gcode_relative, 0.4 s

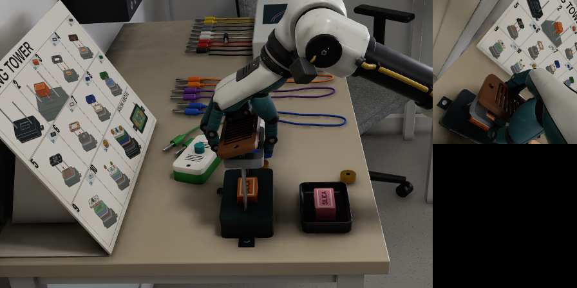R 573 -283 974, 0 -9 -100, 99 -12 1, 53, tips 16 11 125, 24 79 125, 6 79 126, -10 43 56, -22 42 51. Base. Camera 599 524 1441, 1 -87 -50, -100 3 -8

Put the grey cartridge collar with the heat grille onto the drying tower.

G91 G1 X0.6 Y0.6 Z8.6 A0.5 B-0.1 C0.0 S37.8
M100 (thumb) 1.7 -0.2 -0.7
M100 (middle) 0.5 -0.3 -1.1
